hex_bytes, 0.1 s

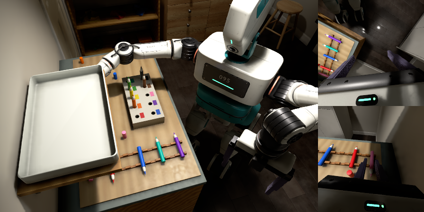R -293 859 442, 21 62 -76, -97 5 -23, 31. L 263 649 269, 0 100 0, 79 0 -61, 128. Base. Camera 929, 0 77 64, 100 0 0

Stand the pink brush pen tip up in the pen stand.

81281681E7F78017CBC2A800800800800800800000800800800
